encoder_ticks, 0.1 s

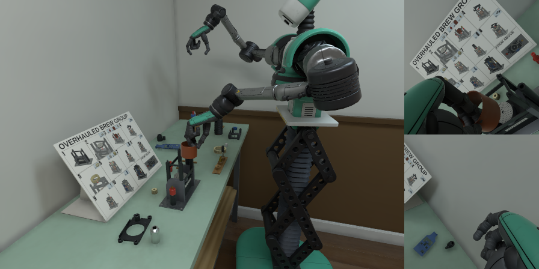R joints 87 58 -49 110 77 -98 36, 456 -220 506, -1 1 -100, 98 18 -1, 41, tips 15 8 117, 15 85 118, 6 43 74, -10 40 66, -21 39 59. L joints 47 84 -68 136 29 -58 59, 402 269 211, 13 14 -98, -98 14 -11, 0, tips 14 -40 124, 23 -52 125, 6 -54 124, -10 -43 56, -22 -41 51. Torso joints 411. Base. Camera 278 1077 551, 12 -93 -35, -99 -12 -2
3035,2703,1489,3302,2929,937,2461,41,15,8,117,15,85,118,6,43,74,-10,40,66,-21,39,59,2587,3005,1276,3599,2382,1383,2720,0,14,-40,124,23,-52,125,6,-54,124,-10,-43,56,-22,-41,51,411,0,0,2048

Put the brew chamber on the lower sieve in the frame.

3035,2703,1489,3301,2929,937,2460,41,14,9,116,15,85,118,6,43,74,-10,40,66,-21,40,59,2544,2948,1249,3533,2290,1394,2769,0,17,-60,115,20,-41,120,5,-46,120,-10,-43,56,-21,-41,51,411,0,0,2048
